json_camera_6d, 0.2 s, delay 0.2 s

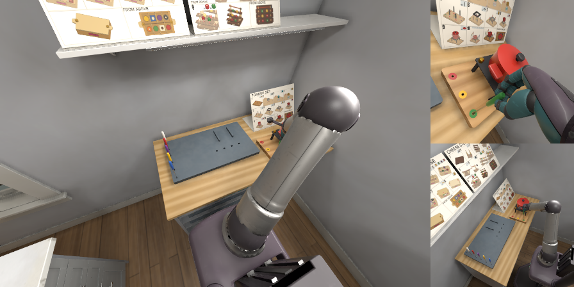R 397 -29 848, 4 62 78, 59 -65 48, 1, tips 15 38 124, 24 60 126, 6 49 124, -10 38 59, -21 40 54. Base. Camera 833, 0 -65 -76
{"arm": {"position": [0.397, -0.029, 0.848], "rotation": [-0.806, -0.442, 0.393, 0.590, -0.647, 0.483], "gripper": 0.001, "thumb": [0.015, 0.038, 0.124], "index": [0.024, 0.060, 0.126], "middle": [0.006, 0.049, 0.124], "ring": [-0.010, 0.038, 0.059], "little": [-0.021, 0.040, 0.054]}, "base": [0.000, 0.000, 0.000]}

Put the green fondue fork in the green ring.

{"arm": {"position": [0.403, -0.019, 0.850], "rotation": [-0.806, -0.475, 0.352, 0.591, -0.661, 0.462], "gripper": 0.000, "thumb": [0.016, 0.047, 0.121], "index": [0.022, 0.052, 0.124], "middle": [0.006, 0.049, 0.123], "ring": [-0.010, 0.038, 0.058], "little": [-0.020, 0.041, 0.055]}, "base": [0.000, 0.000, 0.000]}
